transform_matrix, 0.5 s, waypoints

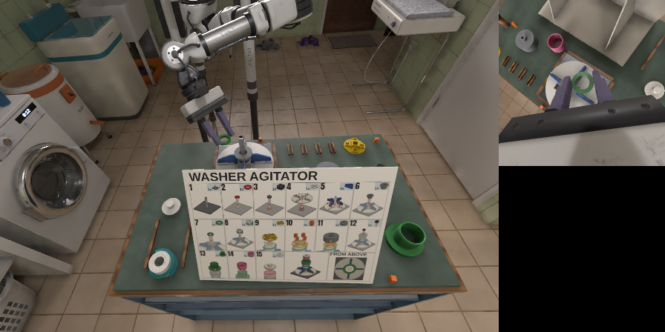R 699 86 199, 44 43 -79, 70 -71 0, 37. Base. Camera 1147 185 627, -62 -5 -78, 0 100 -7
matrix: 0.557 0.704 0.440 0.699 0.557 -0.710 0.432 0.086 0.616 0.005 -0.788 0.199; gripper: 0.037
base: 0.000 0.000 0.000

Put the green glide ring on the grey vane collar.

matrix: 0.558 0.706 0.436 0.663 0.558 -0.708 0.433 0.130 0.614 0.001 -0.789 0.189; gripper: 0.001
